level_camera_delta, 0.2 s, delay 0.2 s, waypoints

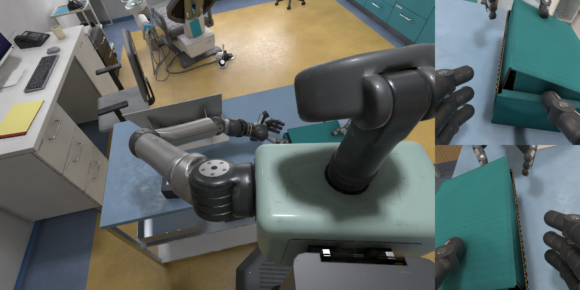R 376 786 682, -87 47 -14, -11 9 99, 82, tips 0 -55 145, 23 45 146, 0 45 147, -23 47 146. L 178 805 661, 91 42 9, 15 -12 -98, 70, tips 0 45 145, 23 -42 147, 0 -43 147, -23 -43 147. Base. Camera 893, -10 78 61, 99 13 0

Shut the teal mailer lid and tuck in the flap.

R500501501501500500496t500506500i500500500m500500500r500499500 L499514498503499504497t500496500i500500500m500500500r500500500 B500500500
